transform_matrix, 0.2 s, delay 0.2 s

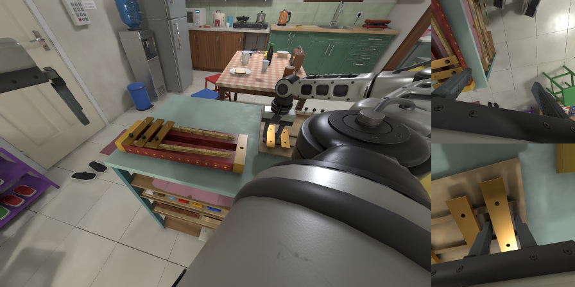R 205 -570 25, 0 0 -100, 91 41 0, 40. L 428 -21 275, 0 0 -100, 0 100 0, 110. Base. Head -51 44. Camera 92 -63 430, 45 -55 -70, -77 -63 0
right matrix: -0.411 0.912 0.002 0.205 0.912 0.411 -0.004 -0.570 -0.004 0.000 -1.000 0.025; gripper: 0.040
left matrix: -1.000 -0.001 0.001 0.428 -0.001 1.000 -0.001 -0.021 -0.001 -0.001 -1.000 0.275; gripper: 0.110
base: 0.000 0.000 0.000
head: -0.885 0.775

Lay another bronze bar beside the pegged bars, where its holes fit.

right matrix: -0.410 0.912 0.003 0.205 0.912 0.410 -0.004 -0.570 -0.005 0.001 -1.000 0.025; gripper: 0.016
left matrix: -1.000 -0.002 0.001 0.428 -0.002 1.000 0.000 -0.021 -0.001 0.000 -1.000 0.275
base: 0.000 0.000 0.001
